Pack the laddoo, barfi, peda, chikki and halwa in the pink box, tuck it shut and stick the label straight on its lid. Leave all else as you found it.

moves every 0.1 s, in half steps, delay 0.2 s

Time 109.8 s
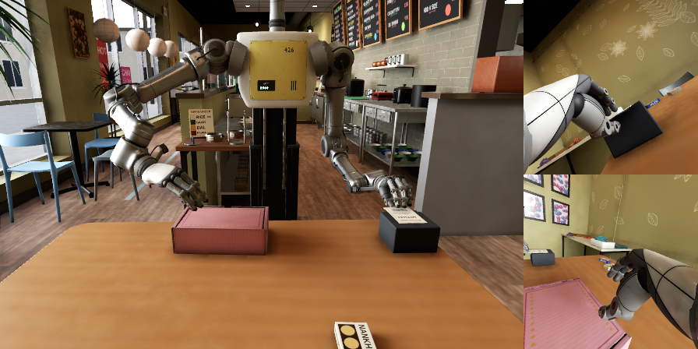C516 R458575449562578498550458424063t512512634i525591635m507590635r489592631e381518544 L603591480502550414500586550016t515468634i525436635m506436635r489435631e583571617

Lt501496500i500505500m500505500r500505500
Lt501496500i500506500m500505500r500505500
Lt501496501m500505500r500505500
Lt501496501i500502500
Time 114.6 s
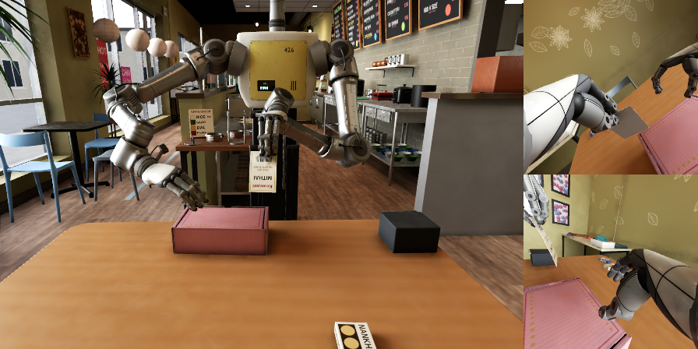C516 R458575449562578498550459424063t512512634i525591635m507590635r489592631e381517544 L498549473495584446515554583000t517458634i525446636m506445635r489446631e578562543

L425544513464492503500t496491497e453504510
L437546506462494506500t496491497r500501500e462500506
L449548503463496509500t496491497e471496501
L459552500466498511500t496491497
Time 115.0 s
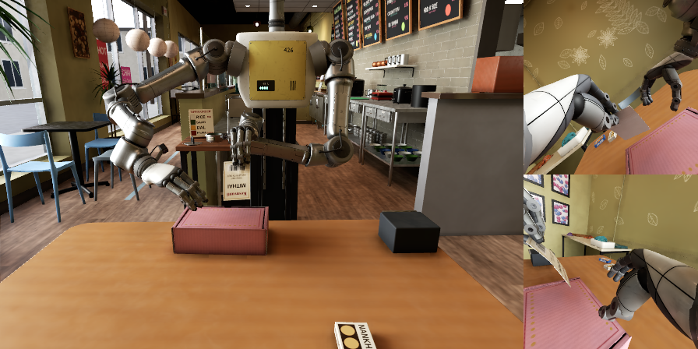C516 R458575449562578498550458424063t512512634i525591635m507590635r489592631e381517544 L481557476500567426509574567000t517458634i525446636m506445635r489447631e568563545

L473554501469502510500t496491497r500501499
L488558501477502508500t496491497
L498560500489502507500t496491497e492490484
L500564502t496491497e491484471
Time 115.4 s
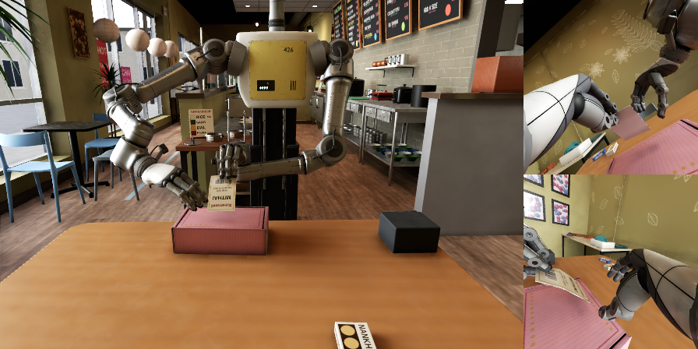C516 R458575449562578498550458424063t512512634i525591635m507590635r489592631e381517544 L474568475497549413504587548000t517458634i525446636m506445635r489449630e564563546

L503560505500500500500t496491497r500499500e490486476
L503554512t496491497e489496497
L503542512t496491497
L502532510t496491497
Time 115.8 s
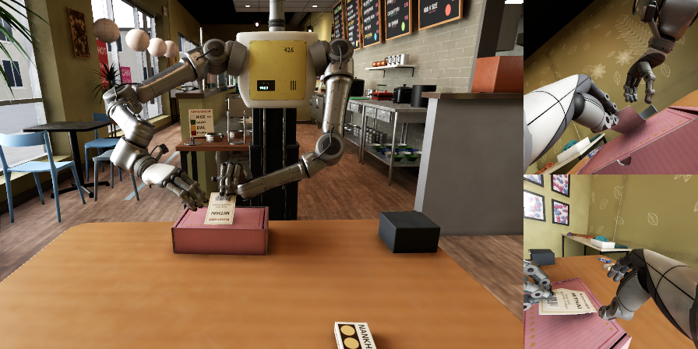C516 R458575449562578498550459424063t512512634i525591635m507590635r489592631e381517544 L474581476496547412503589546000t517458634i525446636m506445635r489448630e562561542

L503522505t496491497r500499501
L502514501t496491497
Lt496491497
Lt496491497r500501500
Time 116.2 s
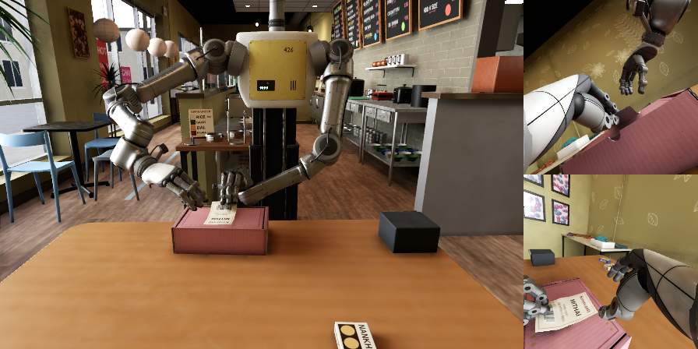C516 R458575449562578498550458424063t512512634i525591635m507590635r489592631e381517544 L474586477496547412503588547000t517458634i525446636m506445635r489447631e561561544

Lt496491497
Lt496491497
Lt496491497
Lt496491497r500501500
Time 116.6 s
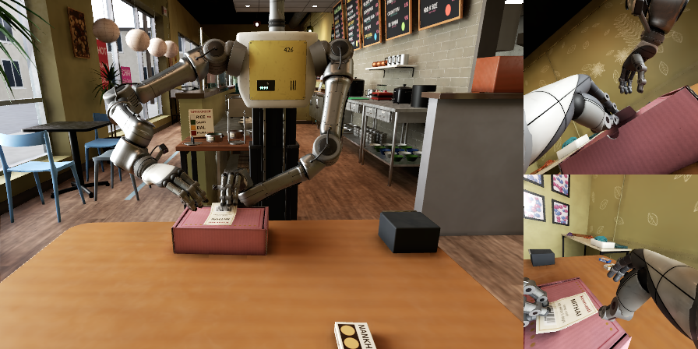C516 R458575449562578498550458424063t512512634i525591635m507590635r489592631e381517544 L474586477496547412503588547000t517458634i525446636m506445635r489448631e560561544

Lt496491497
Lt496491497
Lt496491497
Lt496491497r500501500
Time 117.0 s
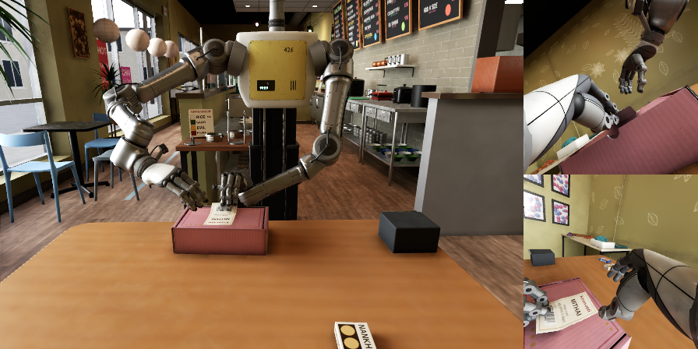C516 R458575449562578498550458424063t512512634i525591635m507590635r489592631e381517544 L474586477496547412503588547000t517458634i525446636m506445635r489448631e560561544

Lt496491497
Lt496491497
L497494503500494500500t496491497r500501499
L489490505500482500500t496491497e451494510
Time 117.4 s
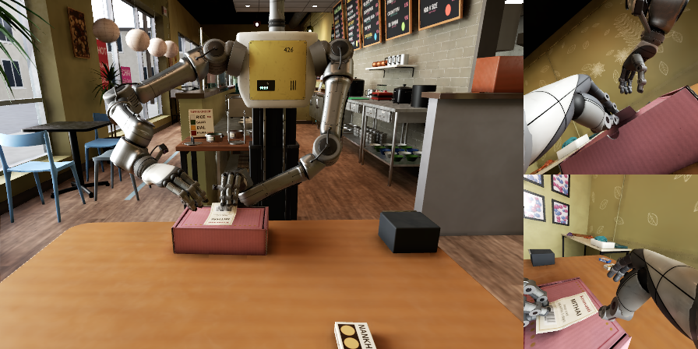C516 R458575449562578498550458424063t512512634i525591635m507590635r489592631e381517544 L474586477496547412503588547000t517458634i525446636m506445635r489449631e560561544

L487492505500480500500t496491497e444490506
L493500504500488500500t496491497e465490499
L500504502t496491497e486494495
Lt496491497e495496495
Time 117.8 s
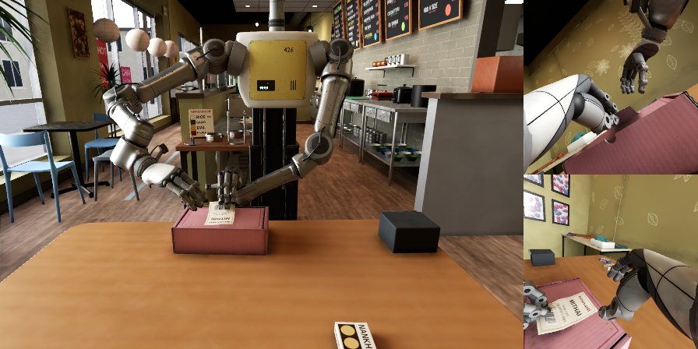C516 R458575449562578498549458424063t512512634i525591635m507590635r489592631e381517544 L472586477505547412498588547000t517458634i525446636m506445635r489450630e552560545

Lt496491497
Lt496491497
Lt496491497
R511500501 L506496500500502500500t496491497
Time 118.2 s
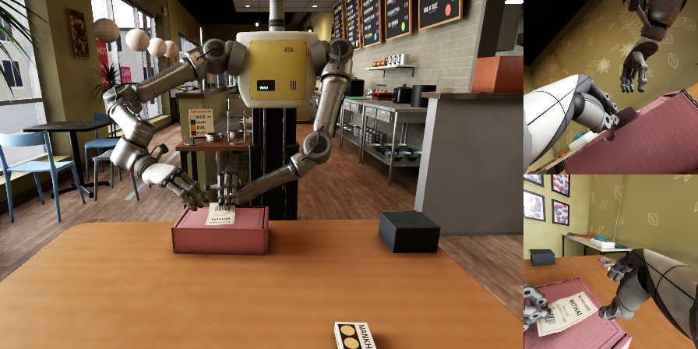C516 R458575449562578498550458424063t512512634i525591635m507590635r489592631e381517544 L473586477506547412498588547000t517458634i525446636m506445635r489450630e552560545

R530504503 L516494500500506500500t496491497
R548506502 L521494501500508500500t496491497
R560508501 L515500500t496491497
R562508501e519498468 L506502500t496491497
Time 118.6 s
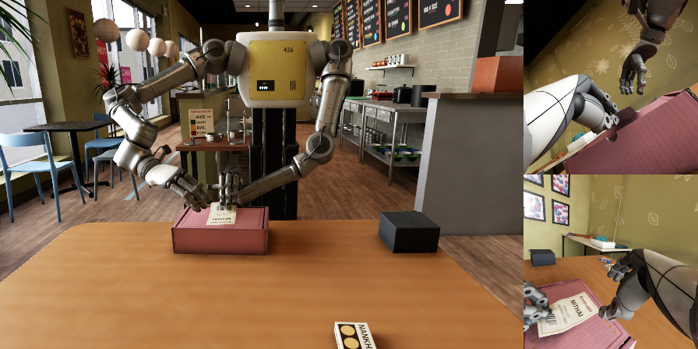C516 R463576449562578498550458424063t512512634i525591635m507590635r489592631e382518542 L475586477503548412499588548000t517458634i525446636m506445635r489450630e557560543

R560510501e520496466 Lt496491497
R550512502 Lt496491497
R538514503 Lt496491497
R523516502 L503498503t496491497
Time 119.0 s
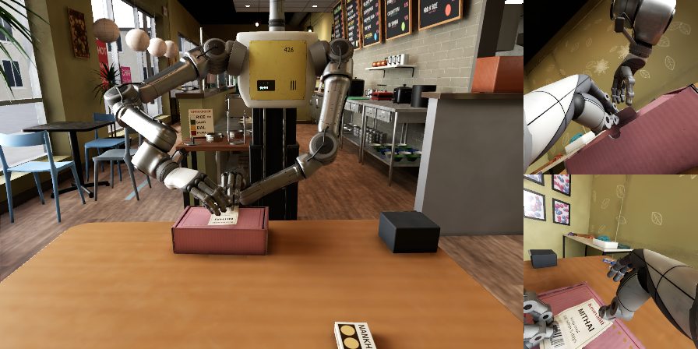C516 R475579449562578498550459424063t512512634i525591635m507590635r489592631e386517535 L475586477502548412500588548000t517458634i525446636m506445635r489450630e557560543

R513520503 Lt496491497
R507520502 Lt496491497
R503520503 Lt496491497
R502514501 Lt496491497
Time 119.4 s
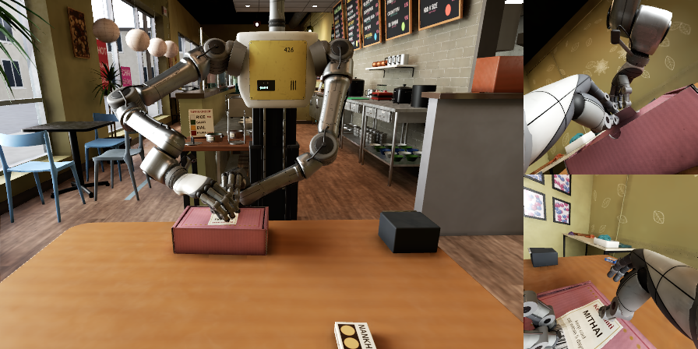C516 R478583449562578498550459424063t512512634i525591635m507590635r489592631e388520535 L475586477502548412500588548000t517458634i525446636m506445635r489450630e558560543

R502510501t500498500 Lt496491497m500503499
Lt496491497
Rt499495500 L502500500500502500500t496491497
Lt496491497
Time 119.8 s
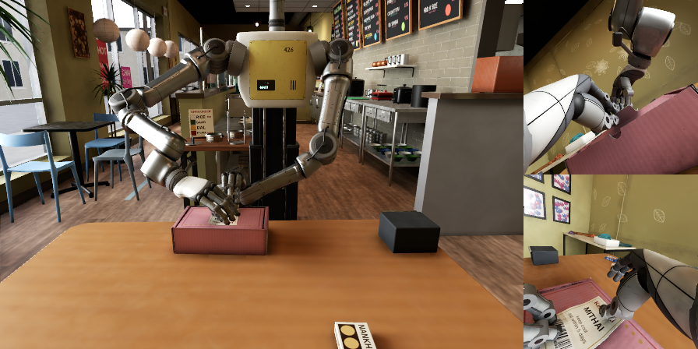C516 R478584449562579498550459423060t513515634i525591635m507590635r489592631e389521534 L475586477502547412500588547000t517458634i525446636m507445636r489450630e557560543

Rt499494501 Lt496491497
Rt499493501 L500498502t496491497
Lt498495498i499503499m500501499
Rt499492500 L500496500t500499500i500501500m500501500
